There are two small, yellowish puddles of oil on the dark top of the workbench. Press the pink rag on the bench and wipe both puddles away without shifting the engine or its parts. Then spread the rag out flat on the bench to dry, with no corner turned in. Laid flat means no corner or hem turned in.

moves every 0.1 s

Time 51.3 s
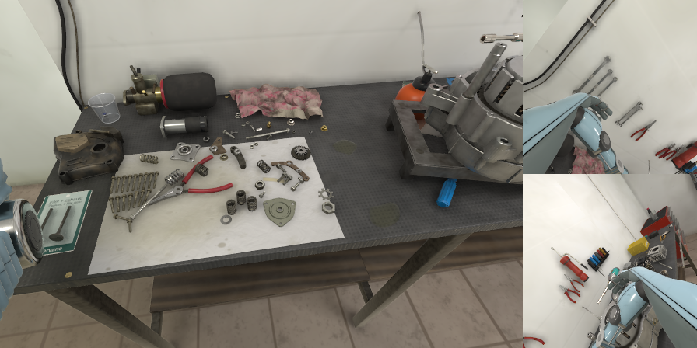C548 R610521312440519578580514558108t516523626i525655627m507655627r489656622l472656603e615578226 L454515362598512517518494402108t516477626i525345627m507345627r489344622l472344603e412579291 E504548

hold
E490497
E466490
E438481
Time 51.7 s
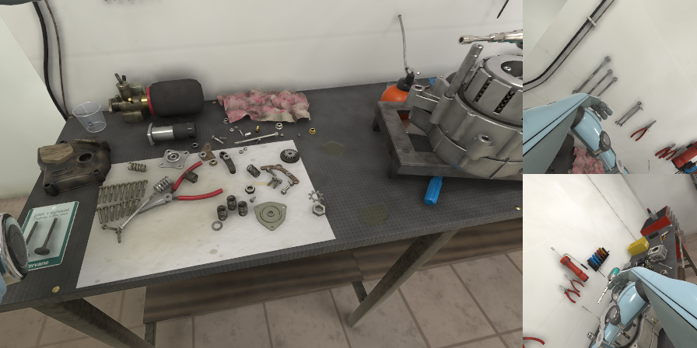C547 R603522320434519573575514565108t516523626i525655627m507655627r489656622l472656603e614578235 L444515358596512525526495404108t516477626i525345627m507345627r489344622l472344603e407580283 E500547

E420476
E424477
E448484
hold
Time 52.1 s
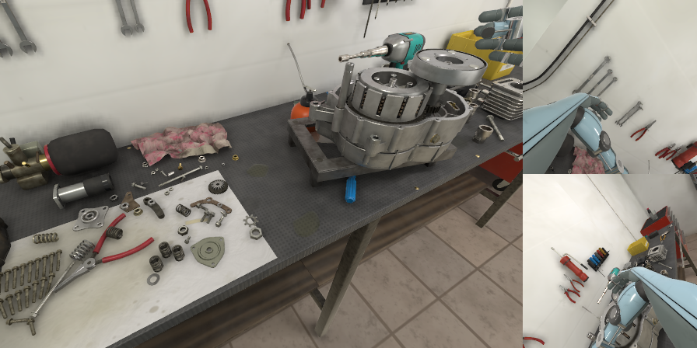C542 R572524346416519550553514584108t516523626i525655627m507655627r489656622l472656603e608580268 L408517335585512552553494415108t516477626i525345627m507345627r489344622l472344603e395582253 E483542

hold
R500500500
hold
hold
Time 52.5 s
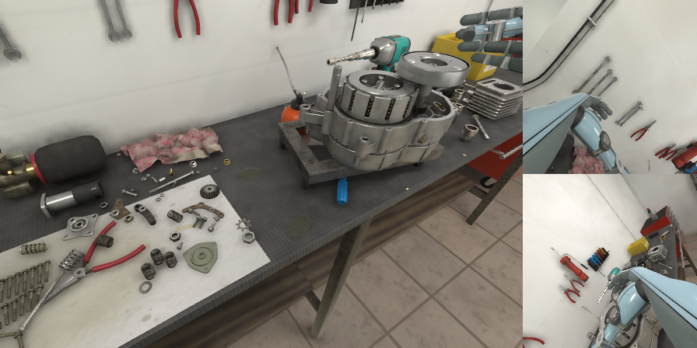C541 R569524348415519548551514585108t516523626i525655627m507655627r489656622l472656603e607580270 L406517333584512554554494416108t516477626i525345627m507345627r489344622l472344603e395582251 E481541

hold
hold
Ri499500500m500494501r500499500
Ri496500500m499470500r499485504l500493505
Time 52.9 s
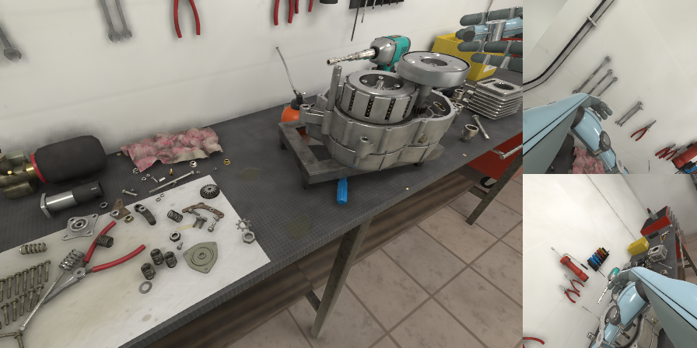C541 R569524348415519548551514585108t516523626i524655627m507652628r489655623l472656603e607580270 L406518333584512554554494416108t516477626i525345627m507345627r489344622l472344603e395582251 E481541

Ri493500500m499431482r499436494l503458517
Ri493500500m500429464r501414465l508419500
Rm499450459r502431451l508415462
Rm501478471r502469461l505448448
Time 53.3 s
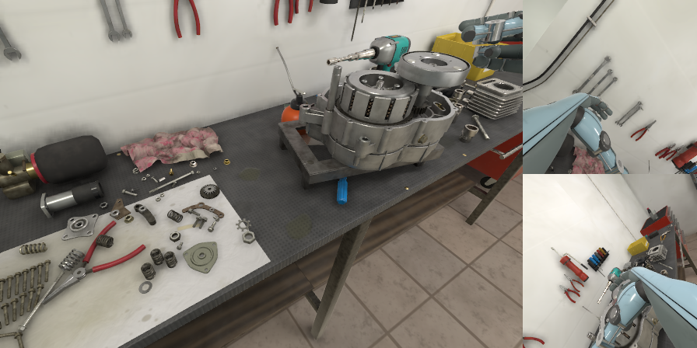C541 R569524348415519548551514585077t516522627i517655627m506575591r489567586l479565591e607580270 L406518333584512554554494416108t516477626i525345627m507345627r489344622l472344603e395582251 E481541

Ri499500500l501485463
Rt500499500m501496494r501498496l500499484
Rr501499497l501501494
Rt500500499l501501496
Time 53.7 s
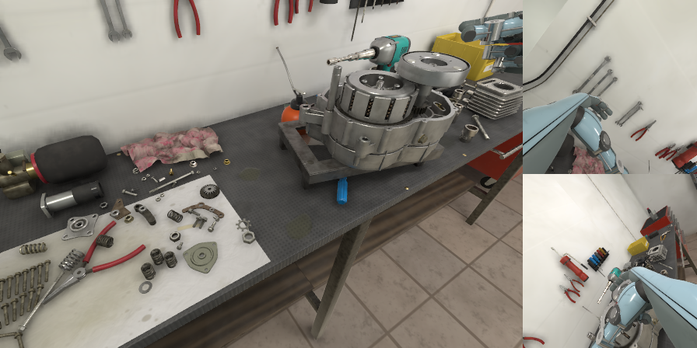C541 R569524348415519548551514585073t516522627i516655627m507569582r490564576l479561565e607580270 L406518333584512554554494416108t516477626i525345627m507345627r489344622l472344603e395582251 E481541

Rr500499497l501500498 Li499500500m499508501r500502501
Rr500499497 Li496500500m498535500r499521504l501509507
Li493500500m499571479r499568492l504547516
Rt500498500r500500498 Li493500500m501571461r501582466l508583497
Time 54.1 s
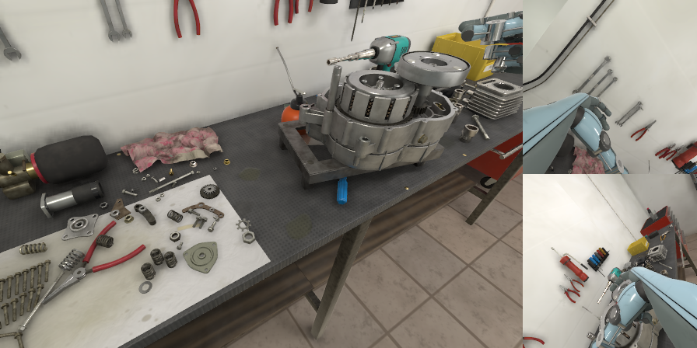C541 R569524348415519548551514585071t516525627i516655627m507569582r491563574l479560563e607580270 L406518333584512554554494416089t516477626i520345627m505399619r487390623l474373618e395582251 E481541

Rr500500498 Li495500500m502549457r503567452l507583460
Lr503529458l504546448
Ll500514462
Lm500502496l500501485
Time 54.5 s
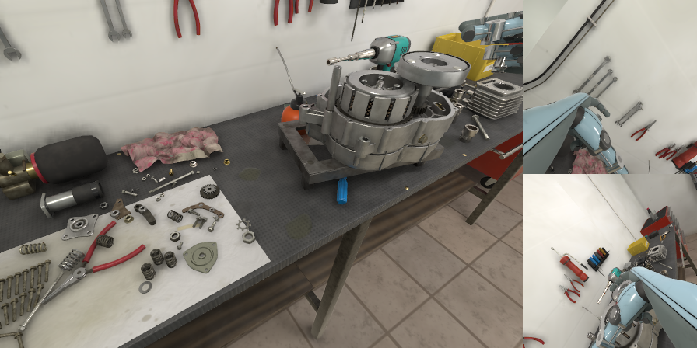C541 R569524348415519548551514585073t516523627i516655627m507569582r491563572l479560563e607580270 L406518333584512554554494416073t516477627i516345627m507431583r491436574l478439567e395582251 E481541

Lr500501497l501501494
Lm500500499
Rt500504500i500495500 Lt500496500i500505500r500500498
R496500501500499498500t500508502i500488500 L501500500t500492502i500512500
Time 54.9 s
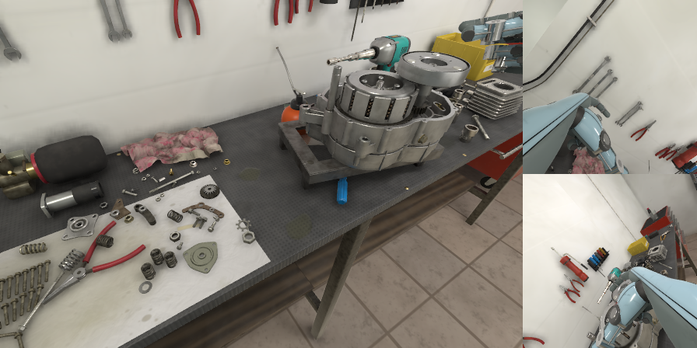C541 R569524348415520548551513585069t516525627i516652627m507569582r491563572l479560563e607580270 L406518333584512554555494416069t516475627i516348627m507431582r491437572l479440563e395582251 E481541

R490500504500498496500t500510501i500488500 L502500501500501501500t500490501i500512500
R482499508500497493500t500510500i500488500 L502501502499501503500t500490500i500512500
R475499511501496490500t500512499i500488500 L503502503499501503500t500487500i500512500
R469500514501494487500t500510500i500488500 L504502503499501503500i500512500
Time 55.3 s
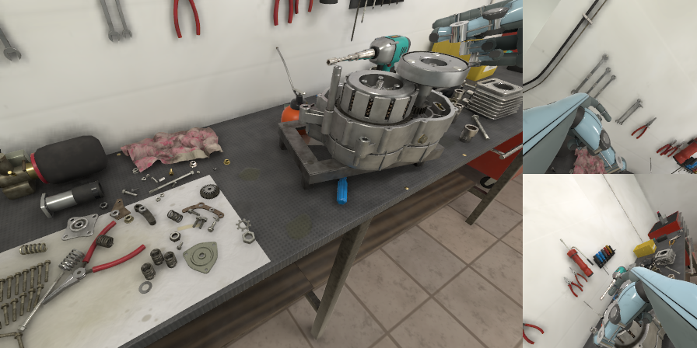C541 R560524352415530544547507588048t516538627i516636627m507569582r491563572l479560563e608576273 L408518334584516552553495416048t516462628i516364627m507431582r491437572l479440563e394581252 E481541

R465500516501493486500i500488500 L505502503499502504500i500512500
R464500517501493485500i500488500 L505502504499502505500i500512500
R463500517501493485500t500504498i500488500 L505502504499502505500t500496498i500512500
R463500517501493485500t500505499i500489500 L505501504499502505500t500494499i500511500
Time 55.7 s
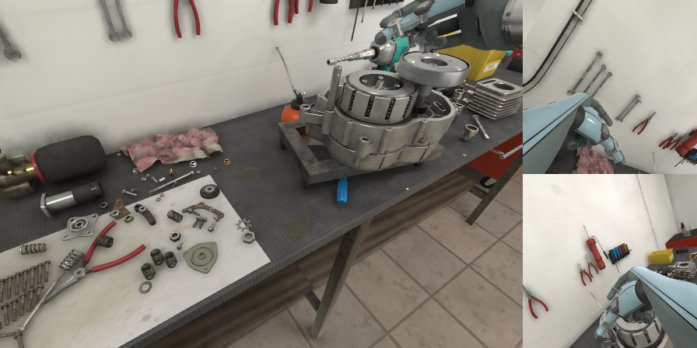C541 R544526359420549535538496593036t516543628i516621627m507569582r491563572l479560563e610564280 L410520336584523549551498414036t516457628i516379627m507431582r491437572l479440563e394580252 E481541

R463500517501493485500t500511500i500495500 L505502504499502504500t500489500i500505500
R463501517500493485500t500512500i500497500 L505503504499502504500t500488500i500503500
R463502517500493486500t500512499 L505503504498502505500t500488499
R465507519500494487500t500505500 L505503504498502505500t499499500
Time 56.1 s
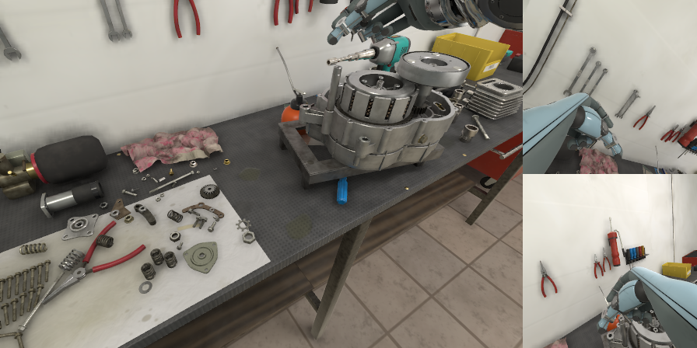C541 R530527366429565528527489596022t517554628i517617627m507569582r491563572l479560563e608545289 L412521338584529547549499413022t517445628i516383627m507430582r491437572l479440563e393578253 E481541

R467513522500495487500t499500500i500496500m500499498r500500497l501500498 L506503504499502505500t499500500i500504500m500501497r500500498l501499498
R468520525499496488500t499504499i500499500m500499500r500500499l501500500 L507504505499501505500t499499500i500501500m500501500r499500500l501499500
R468526526497497489500t499503500i500499500m500499499r500500499l501500499 L508506506499501505500t499495500i500502500m500501498r500500498l501500498
R468529527497497490500t499504500i500499500m500499496r499500497l500500498 L508506506499502505500m500501496r500500497l501500497
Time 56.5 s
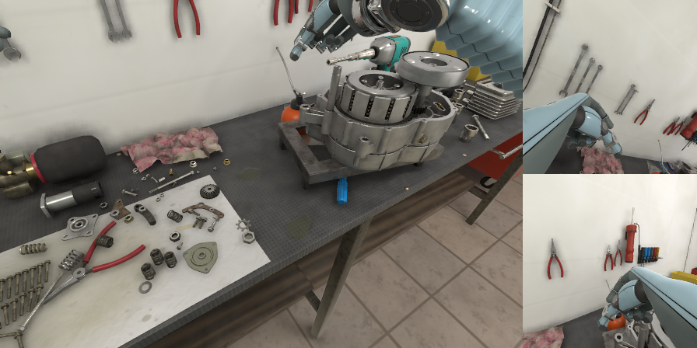C541 R514538378443579520518488598017t517559627i516615627m507569581r491563571l480560562e598542302 L416524340582537544547502412019t517443628i516386627m507430581r491437571l479439562e393577254 E481541

R468530528497497490500t499500500i500501500m500499500r500501500l500500501 L508506505499502505500t499495499i500499500m500501500r500500501l501500500
R469531528497497490500t499502500i500498500m500499498r500501499l501500500 L508506505499502505500i500498500l501500502
R469531527497497490500t499503499i500502500m501500501r500501502l501500502 L508506506499502505500t500501500i500499500
R469531527498497490500t499501500i500499500m501500500r499500500l501500500 L508506506499502505500t499498500i500499500
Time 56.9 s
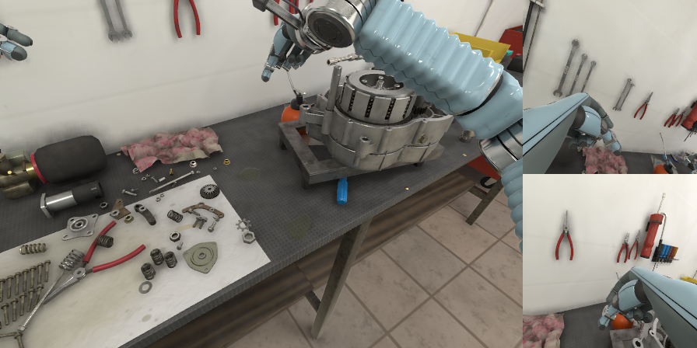C541 R501552390455588513511491599016t517560627i516615627m507570581r491563571l480561562e582547314 L419527343580544541544504410017t517441627i516384627m507431581r491437572l480439563e393577255 E481541

R469531528498498490500t499502499i500502500r499500501l500500501 L509506505499501505500
R471534527497498491500t499502500m500499500 L509507505499501506500
R473536525496498493500 L510508506499502506500
R476538524495499494500l501500500 L511508507498502506500
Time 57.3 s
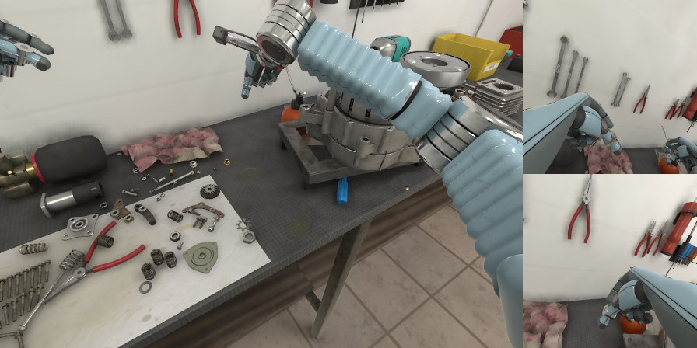C541 R490568401467594506507496600015t517561627i516616627m507570581r490563572l479561563e566551321 L423531345576552538541506409016t517440627i516384627m507431582r491437572l480439563e394576256 E481541

R478540523494500495500 L511509507498502506500
R480543522494500496500 L510509507499501506500
R480542521494500497500 L511509507499501506500
R482539520495500498500 L511508507499502506500
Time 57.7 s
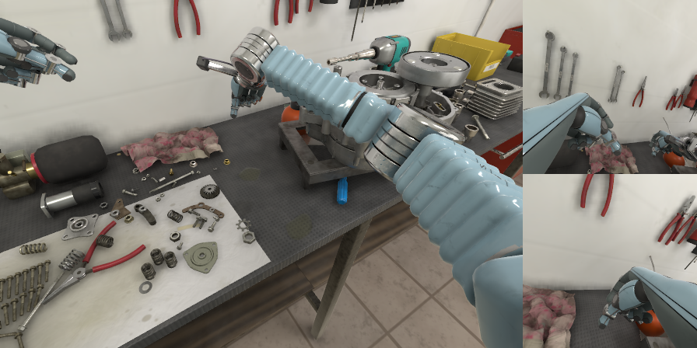C541 R483584410472596497507505600015t517561627i516616627m507570581r490563572l479561563e550554324 L427535348572559536539508408016t517440627i516384627m507431582r491437572l480439563e395575258 E481541

R485534517496500498500 L509508506499502505500
R489526512497501498500 L507506504499501504500
R492516507498501499500 L505503502
R496508503 L503501500500500501500
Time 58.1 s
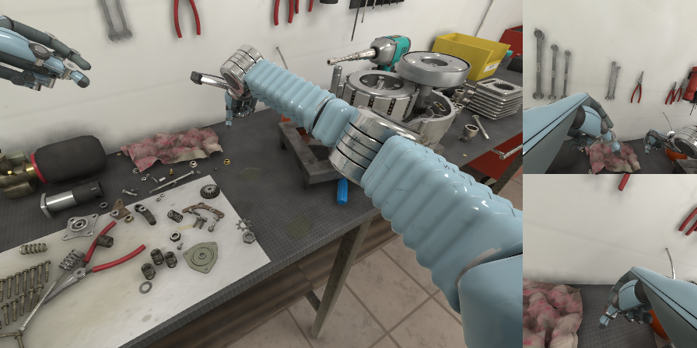C541 R478597416475596491507511599015t517561627i516616627m507570581r490563572l479561563e537555324 L430538350569564534537509408016t517440627i516384627m507431582r491437572l480439563e395575259 E481541

R498502501500500500500
hold
hold
R499501499500502501500
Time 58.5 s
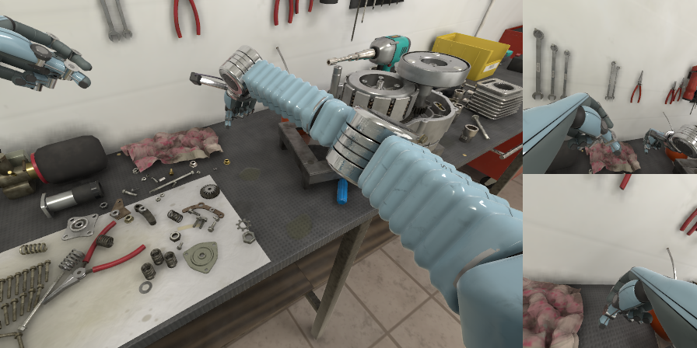C541 R477597416475596492508510599015t517561627i516616627m507570581r490563572l479561563e536555324 L430538350569564534537509408016t517440627i516384627m507431582r491437572l480439563e395575259 E481541

R499501499499504503500
R499502498498507505500
R499503497497509507500e499500500
R498503496497511508500
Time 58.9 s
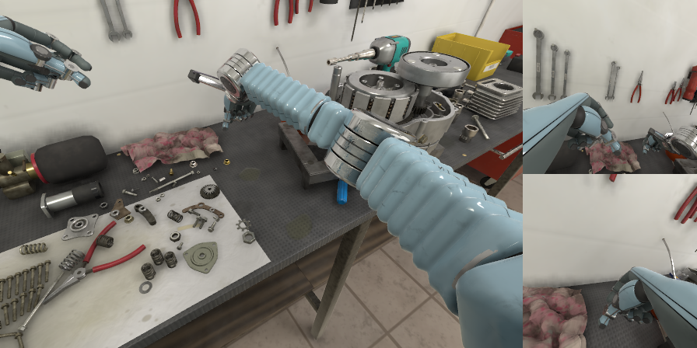C541 R476598415466594492518515597015t517561627i516616627m507570581r490563572l479561563e535556324 L430538350569564534537509408016t517440627i516384627m507431582r491437572l480439563e395575259 E481541

R497502496496513509500
R497504496496513510500 L500500500
R497504496496513510500
R497505496496513510500
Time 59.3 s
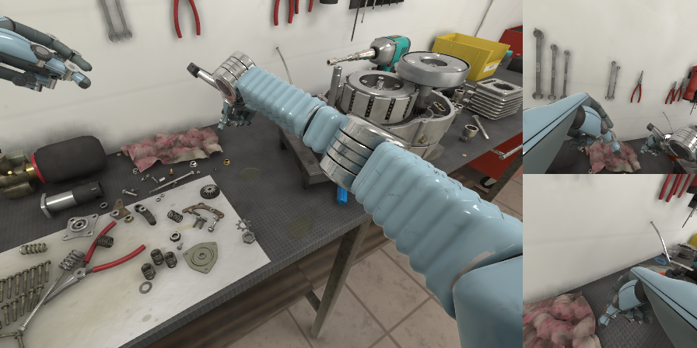C541 R474599414452588494533524592015t517561627i516616627m507570581r490563572l479561563e534558324 L430538351569564534537509408016t517440627i516384627m507431582r491437572l480439563e395575259 E481541

R497504496496513509500
R497504496496513509500
R497505495496513509500
R497506495497511508500
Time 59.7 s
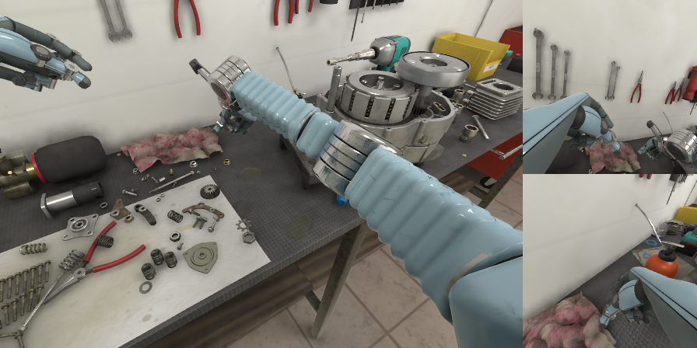C541 R472601412439579500546535582015t517561627i516616627m507570581r490563572l479561563e532560323 L430538351569564534537509408016t517440627i516384627m507431582r491437572l480439563e395575259 E481541

R497507496498509506500
R497510497498506504500
R497512497499503503500
R497512498
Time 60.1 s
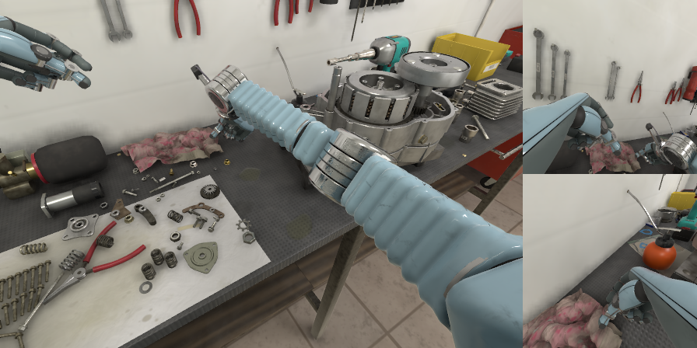C541 R470606411434575505551541576015t517561627i516616627m507570581r490563572l479561563e530563322 L430538351569564534537509408016t517440627i516384627m507431582r491437572l480439563e395575259 E481541

R498510499
R499508499
R499505498
hold
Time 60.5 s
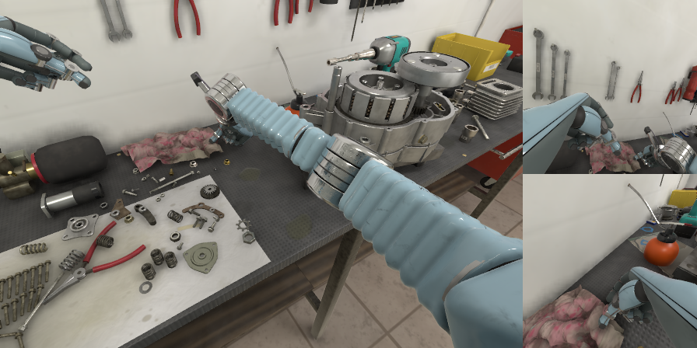C541 R470609411434575505551540576015t517561627i516616627m507570581r490563572l479561563e530564321 L430538351569564534537509408016t517440627i516384627m507431582r491437572l480439563e395575259 E481541

R500500500
R500500500
hold
hold
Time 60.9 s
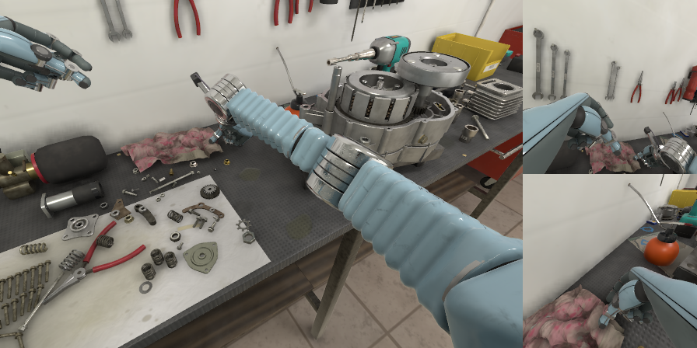C541 R470609411434575505551540576015t517561627i516616627m507570581r490563572l479561563e530564321 L430538351569564534537509408016t517440627i516384627m507431582r491437572l480439563e395575259 E481541

hold
R499500499t499496500i500504500
R498500498
R495499496t499497500i500504500
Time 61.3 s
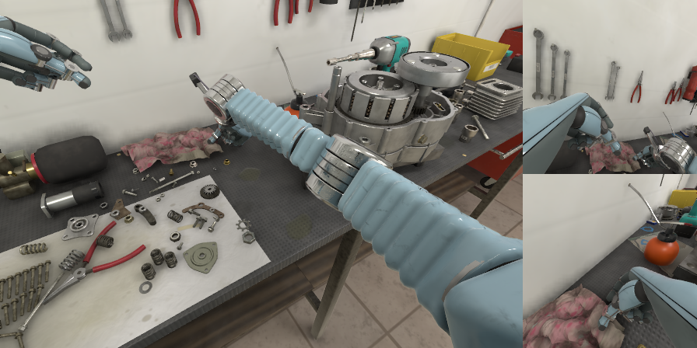C541 R469609410434575505551540576019t517558628i517619627m507569582r490563572l479561563e529564321 L430538351569564534537509408016t517440627i516384627m507431582r491437572l480439563e395575259 E481541

R493500495
R491500494i499502500
R490501493
R489501493
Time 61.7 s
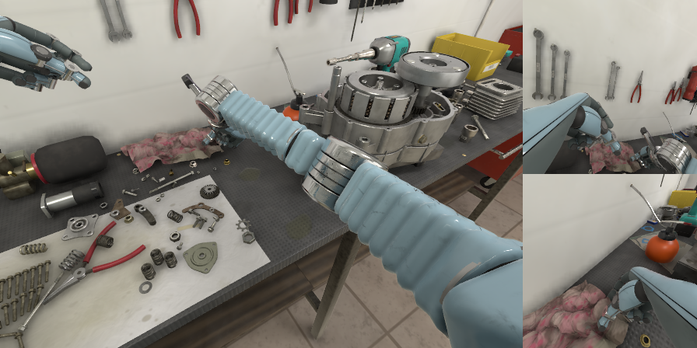C541 R465609408434575505551540576021t517558628i516621627m507569582r490563572l479561563e528565321 L430538351569564534537509408016t517440627i516384627m507431582r491437572l480439563e395575259 E481541

R488501493499500500500i500500501
R489501493
R491501494e497498500
R494502496
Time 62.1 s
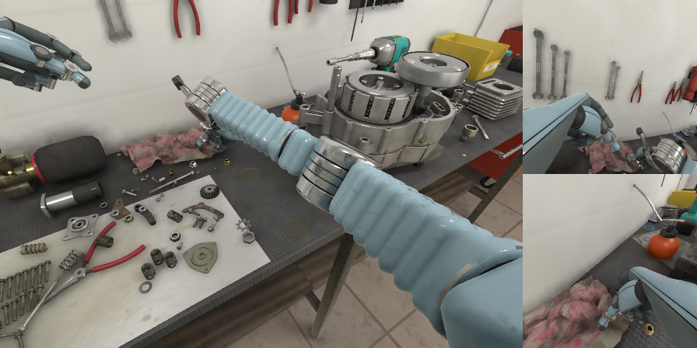C541 R461609405434575505552540576021t517558628i516621627m507569582r490563572l479561563e525564320 L430538350569564534537509408016t517440627i516384627m507431582r491437572l480439563e395575259 E481541

R496502497
hold
Ri500499501
hold
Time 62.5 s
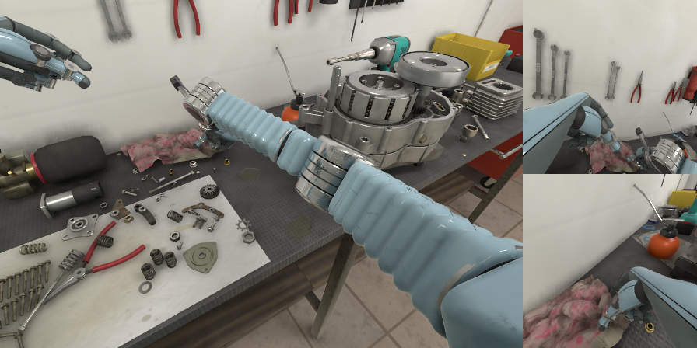C541 R460609405434575505552540576021t517558628i516621627m507569582r490563572l479561563e525564320 L430538350569564534537509408016t517440627i516384627m507431582r491437572l480439563e395575259 E481541

hold
Rt499505499i500495500
R499501499
Ri500495500
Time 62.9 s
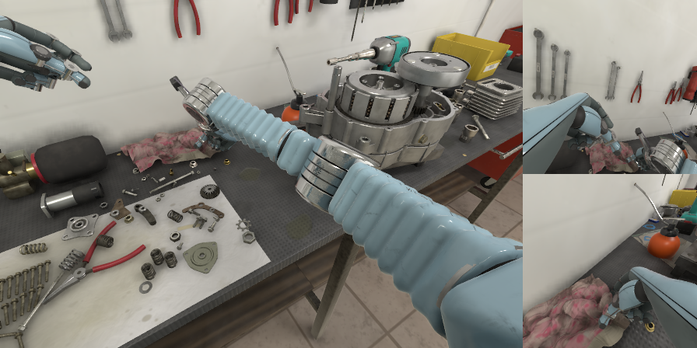C541 R460609405434575505551540576014t517562627i516617628m507570581r490563572l479561563e525564320 L430538350569564534537509408016t517440627i516384627m507431582r491437572l480439563e395575259 E481541

Rt499505499i500495500
R500499500t499505499i500495500
Rt499505500i500495500
Rt499505502i500495500
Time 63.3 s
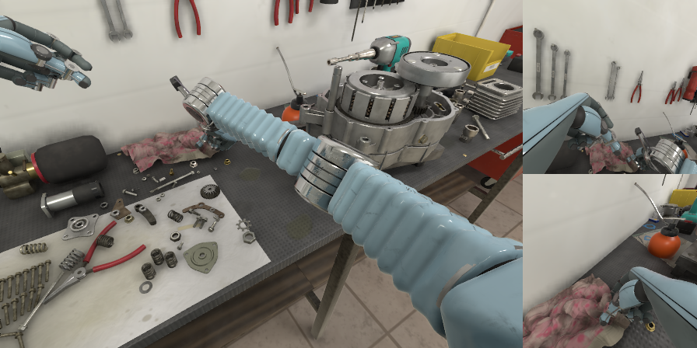C541 R460609405434575505551541576007t517567627i516611628m507570581r490563572l479561563e525564320 L430538351569564534537509408016t517440627i516384627m507431582r491437572l480439563e395575259 E481541

Rt499505500i500495500 L500500499
Rt499506499i500495500
Ri500495500
Ri500495500
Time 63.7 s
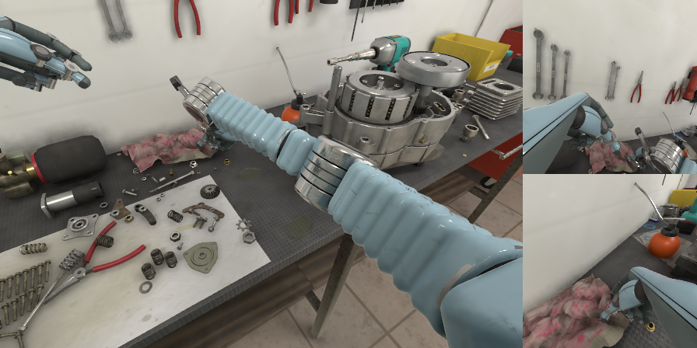C541 R460609405434575505551541576000t517572627i516606628m507569582r490563572l479561563e525564320 L430538350569564534537509408016t517440627i516384627m507431582r491437572l480439563e395575259 E481541

Ri500495500
Ri501495500
R500500500i501495500 L500499500
Rt498507499i500495500
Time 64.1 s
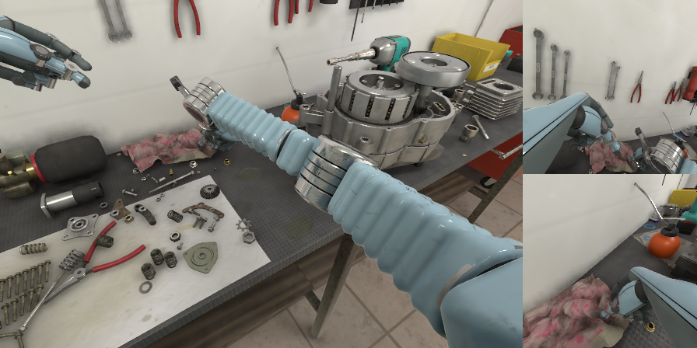C541 R460609405434575505551541576000t518576626i517602628m507567582r490563572l479561563e525564320 L430538351569564534537509408016t517440627i516384627m507431582r491437572l480439563e395575259 E481541

Rt498505500i500494500
Ri500494500
Rt498499500
Rt498506498i501494500
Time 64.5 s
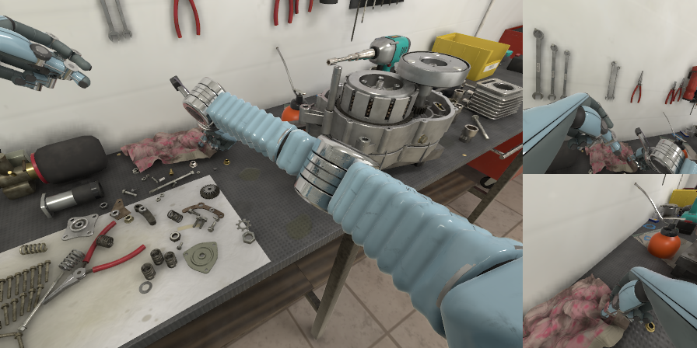C541 R460609405434575505551541576000t518578627i517598628m507569582r490563572l479561563e525564320 L430538351569564534537509408016t517440627i516384627m507431582r491437572l480439563e395575259 E481541

Ri501494499
Ri501494499
Rt498505498i500494499
Rt498502499i500499499
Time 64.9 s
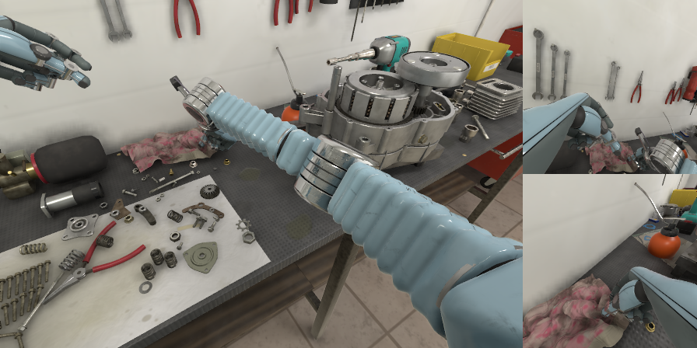C541 R460609405434575505551541576000t518580626i518596628m507570582r490563572l479561563e525564320 L430538351569564534537509408016t517440627i516384627m507431582r491437572l480439563e395575259 E481541

Rt499506498i501492497m500499498r500500498l501500499
Rt499513495i503484494m500499496r500500496l501500496
Rt500518492i504477491
R501499500i504478491m500499496r500500496l501500496
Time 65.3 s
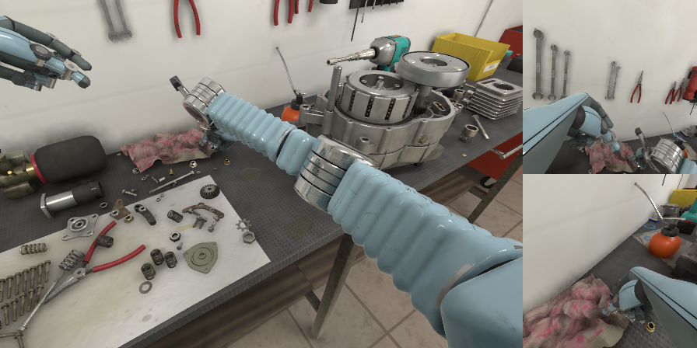C541 R460609405434575505551541576000t518582626i518595628m506570581r490563568l479561559e525564320 L430538351569564534537509408016t517440627i516384627m507431582r491437572l480439563e395575259 E481541

Rt500519492i504477491m501499496r500500496l501500497
R501499501r500500496l501500497
R502499501r500500496l501500497
R502498501t500520491i505475490m500499496r500500496l500500497
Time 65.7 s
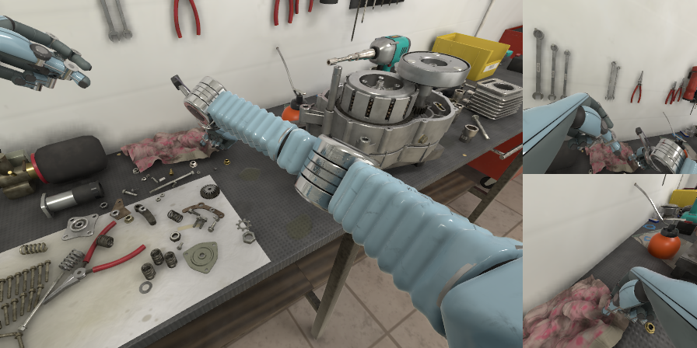C541 R461609405434575505551541576000t518582626i518595628m507571580r491562564l479561555e525564320 L430538351569564534537509408016t517440627i516384627m507431582r491437572l480439563e395575259 E481541

R502498502l500500497
R502498502r499500496l500500497
R501499501r499501497l500501497
R502499501
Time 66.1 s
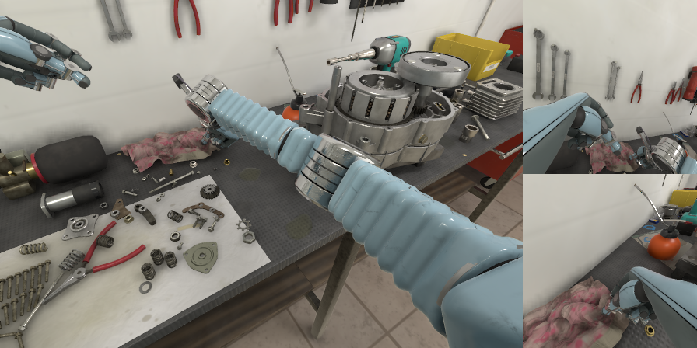C541 R461608406434575504551541576000t518582625i518596628m507570580r490562560l478562552e525564320 L430538351569564534537509408016t517440627i516384627m507431582r491437572l480439563e395575259 E481541

R502498502r500502498
hold
R502499501
R502499501r499502499
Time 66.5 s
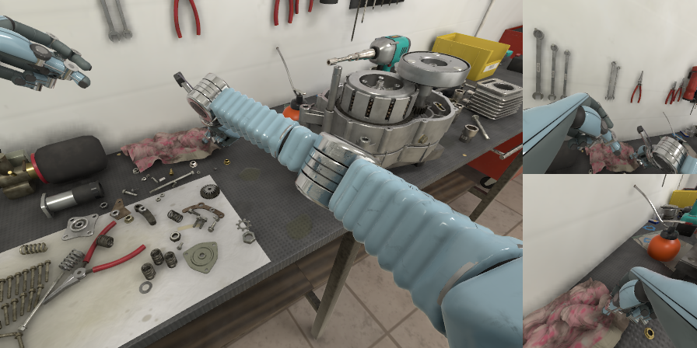C541 R462608407434575505551541576000t518582625i518596628m507570580r491564558l478562551e525563321 L430538351569564534537509408016t517440627i516384627m507431582r491437572l480439563e395575259 E481541

R502499501
R501499501
R501499501
hold
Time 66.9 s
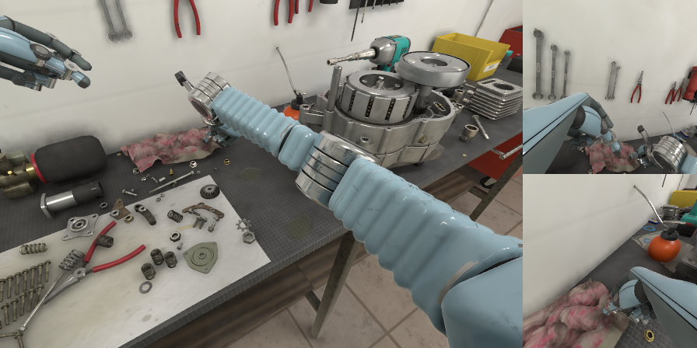C541 R463607407434575505551541576000t518582625i518596628m507570580r490565558l478562551e525563321 L430538351569564534537509408016t517440627i516384627m507431582r491437572l480439563e395575259 E481541

hold
R499495500501500499500
R497489501503499498500
R493481501505497497500
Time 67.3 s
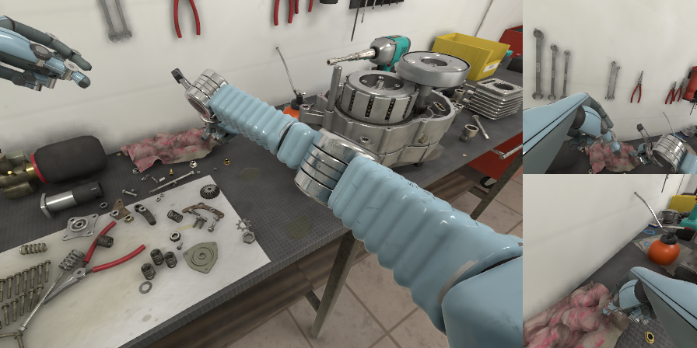C541 R462604408435576506551537577000t518582625i518596628m507570580r490565558l478562551e525562321 L430538351569564534537509408016t517440627i516384627m507431582r491437572l480439563e395575259 E481541

R491473501507496495500
R488467501509495493500
R486464500510493492500
R485462499510491492500
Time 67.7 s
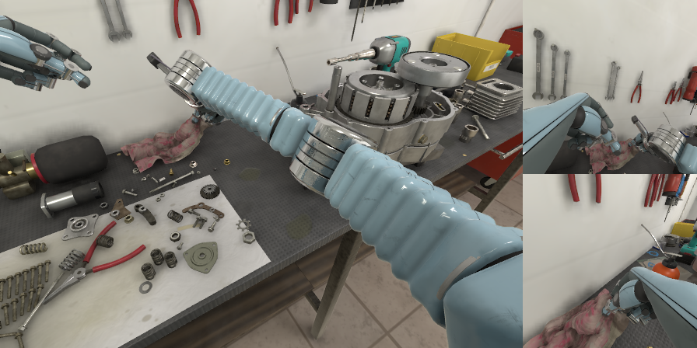C541 R456590408443582511546520586000t518582625i518595628m507570580r490565558l478562551e523557322 L430538351569564534537509408016t517440627i516384627m507431582r491437572l480439563e395575259 E481541

R486462499510490491500e498482504
R489461500510489491500
R492459500509489492500
R495458500508489492500
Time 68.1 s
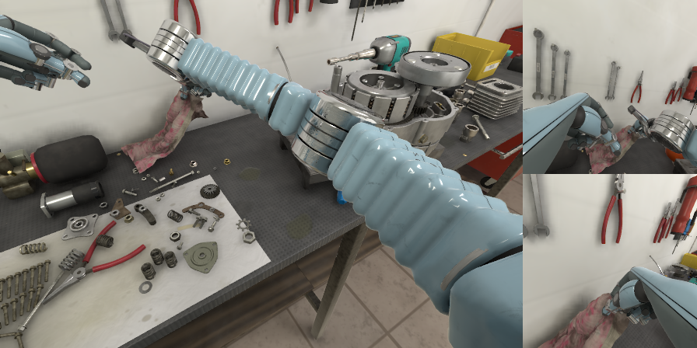C541 R452572409453587515533502594000t518582625i518595628m507570580r490565558l478562551e523549323 L430538350569564534537509408016t517440627i516384627m507431582r491437572l480439563e395575259 E481541

R497457500508488491500
R497458499509488491500
R498458500509489492500
R498458500509488492500e508478503
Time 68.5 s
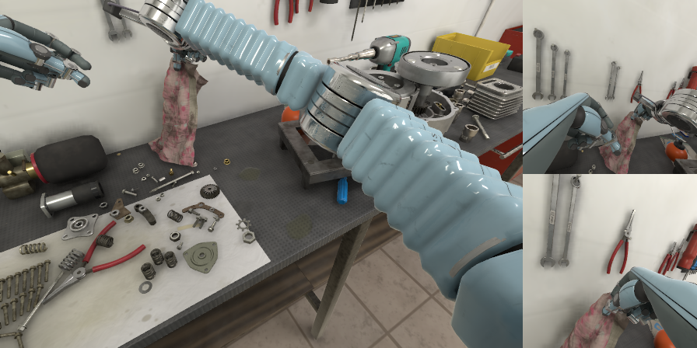C541 R451553409462591519514486598000t517583625i518595628m507570580r490565558l478562551e526541325 L430538350569564534537509408016t517440627i516384627m507431582r491437572l480439563e395575259 E481541

R498458500508488492500
R499461500507490492500
R498467500507491493500
R498476500505493495500
